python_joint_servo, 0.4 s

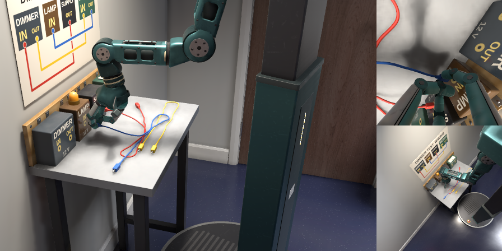R joints -30 6 85 4 -105 15, 400 178 49, 41 12 -90, 87 24 43, 17, tips 0 23 124, 12 7 149, -11 6 149. Torso joints 780. Base. Camera -400 1049 672, 43 -77 -47, -87 -50 3
arm.servo_j([-0.529, 0.104, 1.483, 0.071, -1.834, 0.267])
arm.gripper.move(0.017)
arm.move_thumb(0.000, 0.023, 0.124)
arm.move_index(0.012, 0.007, 0.149)
arm.move_middle(-0.011, 0.006, 0.149)
torso.move(0.780)
base.move(0.000, 0.000, 0.000)

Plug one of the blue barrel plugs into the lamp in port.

arm.servo_j([-0.527, 0.113, 1.465, 0.060, -1.795, 0.254])
arm.gripper.move(0.002)
arm.move_thumb(0.000, 0.022, 0.124)
arm.move_index(-0.004, -0.003, 0.138)
arm.move_middle(0.005, -0.003, 0.138)
